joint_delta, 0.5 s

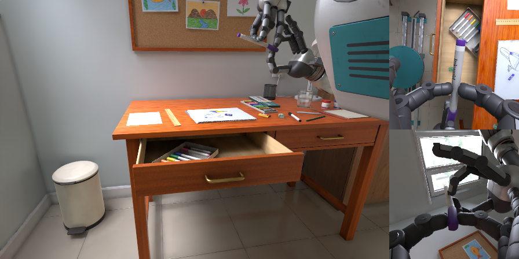R joints 29 29 -35 118 137 -30 -72, 498 26 1047, 8 89 44, 0 -44 90, 8, tips 0 -15 128, 23 79 145, 0 10 130, -23 79 145. L joints 132 8 -125 86 -55 90 59, 498 79 1063, 0 34 -94, 100 1 0, 5, tips 0 14 129, 23 -79 144, 0 -9 131, -23 -79 144. Torso joints 617. Base. Camera -137 375 1013, 93 -16 -32, -17 -99 0

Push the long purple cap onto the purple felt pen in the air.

R501499499500499501500492t500511494i500499500m500481486r500499500 L441705576613509308478513t500506500i500482490m500493500r500482490 B500500500
